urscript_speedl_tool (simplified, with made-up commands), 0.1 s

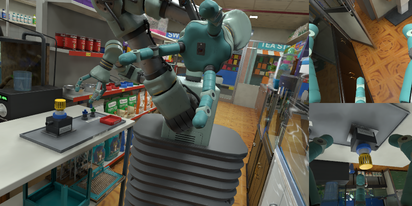R -272 232 940, -38 92 -7, -49 -26 -83, 103, tips 0 -59 147, 52 30 146, -52 30 146. L 29 14 279, -51 34 -79, -84 0 54, 142, tips 0 82 147, 71 -41 147, -71 -41 147. Base. Camera 433, 3 23 97, 99 -14 0

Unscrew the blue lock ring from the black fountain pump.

right: speedl(in_tool([-0.109, 0.120, 0.059, 0.47, 0.37, 0.54]), a=5)
right: rq_move(82)
right: set_thumb([0.000, 0.000, 0.000])
right: set_index([0.000, 0.000, 0.000])
right: set_middle([0.000, 0.000, 0.000])
left: speedl(in_tool([0.000, 0.000, 0.000, 0.00, 0.00, 0.00]), a=5)
left: rq_move(0)
left: set_thumb([0.000, 0.000, 0.000])
left: set_index([0.000, 0.000, 0.000])
left: set_middle([0.000, 0.000, 0.000])
set_base([0.000, 0.000, 0.00])
